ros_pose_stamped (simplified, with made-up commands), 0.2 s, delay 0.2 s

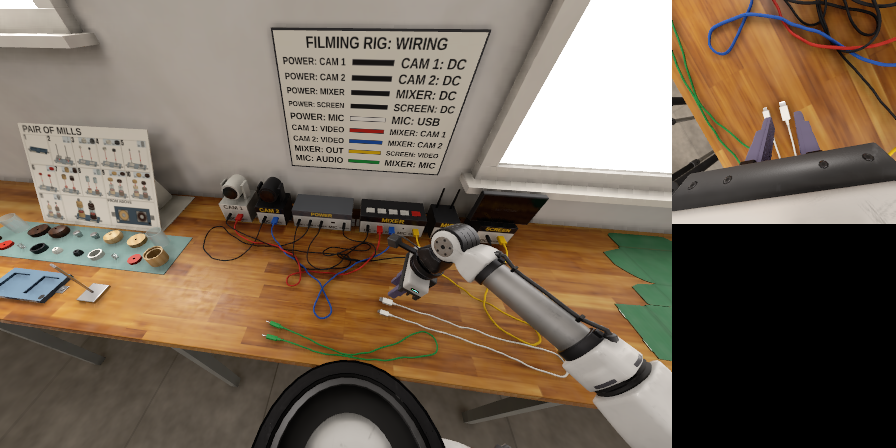R 572 -108 934, 8 32 -94, 96 -27 0, 29. Base. Camera 251 10 1465, 71 8 -70, 12 -99 0
pose: {position: {x: 0.5718, y: -0.1085, z: 0.9336}, orientation: {x: -0.785, y: -0.597, z: -0.132, w: 0.102}}
gripper: {position: 0.0288}
base: {forward: 0.0000, left: 0.0000, turn_left: 0.000}

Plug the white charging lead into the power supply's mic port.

pose: {position: {x: 0.5692, y: -0.1075, z: 0.9242}, orientation: {x: -0.779, y: -0.604, z: -0.130, w: 0.106}}
